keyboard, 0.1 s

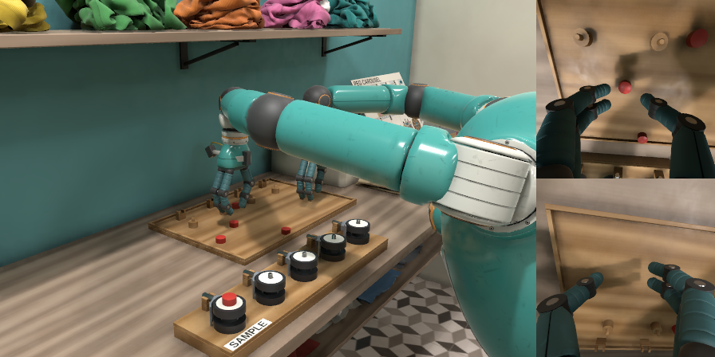R 117 418 1228, -2 100 -4, -48 -5 -88, 58, tips 0 -38 146, 12 37 147, -12 37 146. L -76 405 1087, -2 100 -3, 62 4 79, 38, tips 0 28 146, 12 -27 147, -12 -27 147. Base. Camera 468, 0 30 95, 100 -1 0

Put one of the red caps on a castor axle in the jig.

L> f6 x6 thumb 0 -3 0 index 0 3 0 middle 0 3 0
